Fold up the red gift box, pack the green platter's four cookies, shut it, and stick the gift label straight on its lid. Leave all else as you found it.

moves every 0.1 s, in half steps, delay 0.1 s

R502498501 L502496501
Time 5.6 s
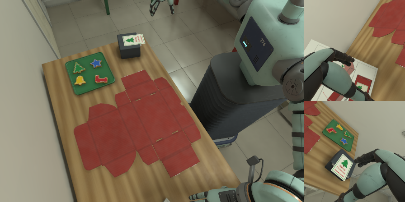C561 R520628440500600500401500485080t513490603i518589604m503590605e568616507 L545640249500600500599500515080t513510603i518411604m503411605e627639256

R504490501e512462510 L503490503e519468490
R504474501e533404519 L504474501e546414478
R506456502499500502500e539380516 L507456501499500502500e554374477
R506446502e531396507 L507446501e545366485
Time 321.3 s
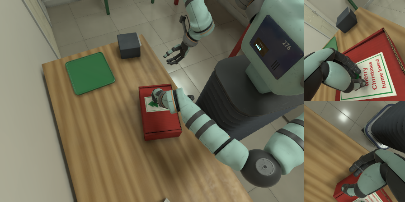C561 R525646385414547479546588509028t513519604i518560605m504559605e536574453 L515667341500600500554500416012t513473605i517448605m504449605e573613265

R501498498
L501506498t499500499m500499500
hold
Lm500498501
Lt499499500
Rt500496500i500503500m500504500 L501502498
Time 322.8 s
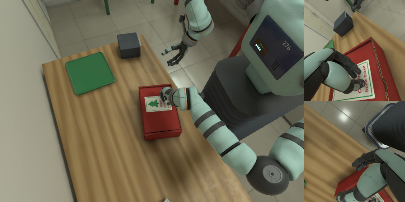C561 R524646386414547479546588509060t512503604i518576606m503576605e536574453 L524666341500600500554500416012t512473604i517448606m504448606e575612261

L500506500
L501504498m500499500
Li500499500
hold
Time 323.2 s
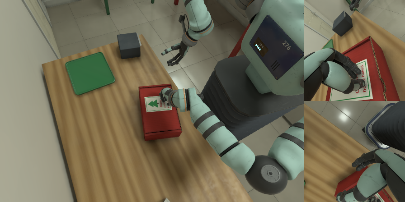C561 R524646386414547479546588509060t512503604i518576606m503576605e536574453 L524667342500600500554500416011t512473604i517449606m504449605e576613261

hold
L503482497t500504500i501495499m500495500
L504462495t501510500i501488499m500488500
R503496500 L504444485t501515500i500485500m500485500
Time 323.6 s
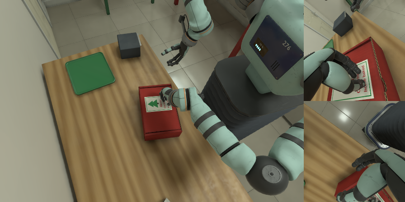C561 R524646385414547479546588509060t512503604i518576606m503576605e536574453 L524665341500600500554500416015t512475604i518447605m504446605e575613261

L507436469t500516500i500484500m500485500
L509446441i500490501
L513456418i500495500
L514464406
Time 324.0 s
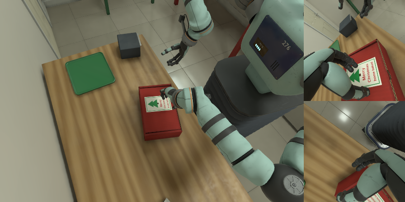C561 R524646386414547479546588509060t512503604i518576606m503576605e536573453 L525653332500600500554500416048t512491604i518430605m504430605e578604254

L514466403
L513466405
L512466412
L511472429
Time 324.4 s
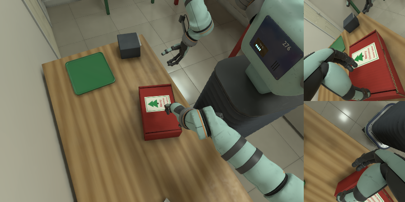C561 R524646385414547479546588509060t512503604i518576606m503576605e536573453 L528646311500600500554500416050t512492604i518429605m504429605e591598242

L508480449
L505490475
L502496494
hold
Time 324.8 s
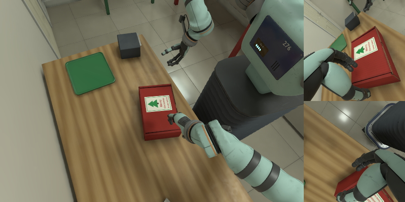C561 R524645385414547479546588509060t512503604i518576606m503576605e536573453 L529643302500600500554500416050t512492604i518429605m504429605e598595238

hold
hold
hold
hold
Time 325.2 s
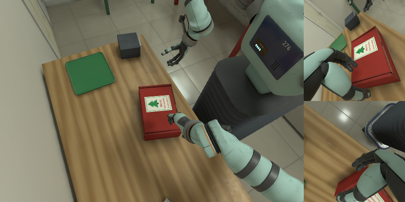C561 R524646385414547479546588509060t512503604i518576606m503576605e536574453 L529643302500600500554500416050t512492604i518429605m504429605e598595238

hold
hold
hold
hold
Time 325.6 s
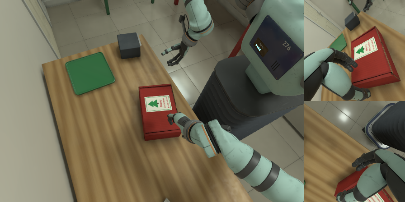C561 R524646385414547479546588509060t512503604i518576606m503576605e536573453 L529643302500600500554500416050t512492604i518429605m504429605e598595238

done
